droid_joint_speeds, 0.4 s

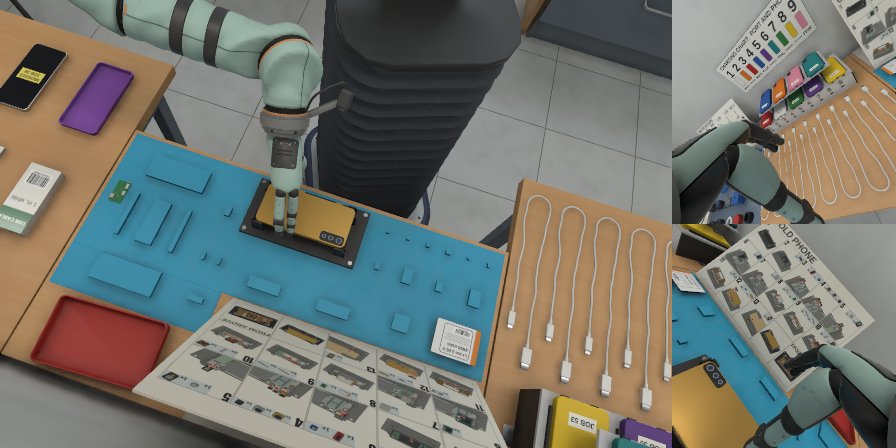R joints 33 71 -61 137 41 -92 120, 377 -246 128, 10 2 -99, 98 -18 10, 81, tips 13 -10 103, 18 89 104, 3 90 105. L joints -21 91 30 126 95 -72 55, 380 409 300, 0 0 -100, -100 0 0, 81, tips 13 10 103, 18 -89 104, 3 -89 105. Torso joints 306. Base. Camera 647 -244 724, -36 10 -93, 7 99 8

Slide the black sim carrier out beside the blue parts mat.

[-0.15, 0.08, 0.06, 0.06, 0.31, -0.33, 0.40, 0.00, 0.000, 0.000, 0.000, 0.000, 0.000, 0.000, 0.000, 0.000, 0.000, 0.00, 0.00, -0.01, 0.00, 0.00, 0.00, 0.00, 0.00, 0.000, 0.000, 0.000, 0.000, 0.000, 0.000, 0.000, 0.000, 0.000, 0.000, 0.000, 0.000, 0.000]
